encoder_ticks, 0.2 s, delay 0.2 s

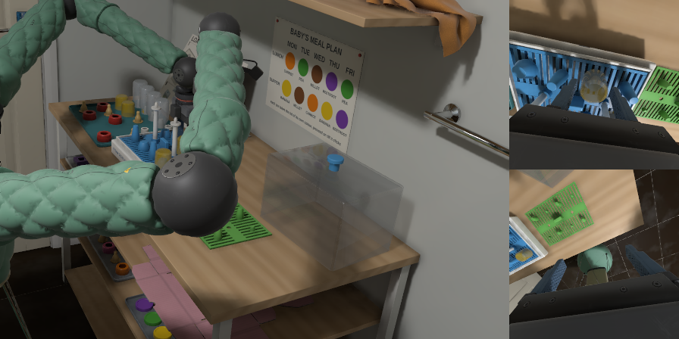R joints 116 44 -86 117 -63 101 -104, 600 -130 313, 0 0 -100, 0 -100 0, 110. L joints -48 123 49 121 107 -76 67, 645 305 99, 0 1 -100, 22 -98 -1, 61. Torso joints 475. Camera 257 -1306 798, 33 85 -42, 94 -31 10
3373,2553,1075,3376,1333,3198,862,110,1506,3453,2606,3428,3260,1184,2814,61,475

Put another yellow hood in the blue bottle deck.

3373,2553,1075,3376,1333,3198,862,110,1530,3452,2612,3422,3285,1163,2804,68,475
